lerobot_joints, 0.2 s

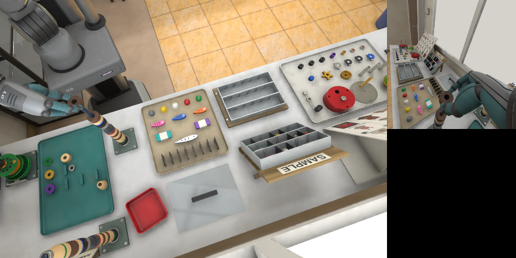R joints -22 6 -35 95 50 68 -38, 481 74 1051, -19 47 -86, 93 37 0, 14, tips 13 20 104, 13 57 105, 5 38 53. Torso joints 445. Base. Camera 792 232 1419, -34 11 -93, 45 89 -6
{"j1.pos": -22.4, "j2.pos": 5.7, "j3.pos": -34.7, "j4.pos": 94.6, "j5.pos": 50.0, "j6.pos": 68.0, "j7.pos": -37.5, "grip.pos": 18, "thumb_x.pos": 12.7, "thumb_y.pos": 20.3, "thumb_z.pos": 104.3, "index_x.pos": 13.4, "index_y.pos": 56.7, "index_z.pos": 105.2, "middle_x.pos": 5.2, "middle_y.pos": 37.8, "middle_z.pos": 52.8, "t1.pos": 445.0, "forward.pos": 0.0, "left.pos": 0.0, "turn_left.pos": 0.0}

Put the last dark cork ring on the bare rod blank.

{"j1.pos": -22.1, "j2.pos": 6.4, "j3.pos": -34.2, "j4.pos": 99.8, "j5.pos": 52.3, "j6.pos": 64.3, "j7.pos": -42.4, "grip.pos": 0, "thumb_x.pos": 13.5, "thumb_y.pos": 31.2, "thumb_z.pos": 101.9, "index_x.pos": 14.6, "index_y.pos": 45.9, "index_z.pos": 102.3, "middle_x.pos": 5.2, "middle_y.pos": 37.4, "middle_z.pos": 53.1, "t1.pos": 445.0, "forward.pos": -0.1, "left.pos": 0.0, "turn_left.pos": 0.0}
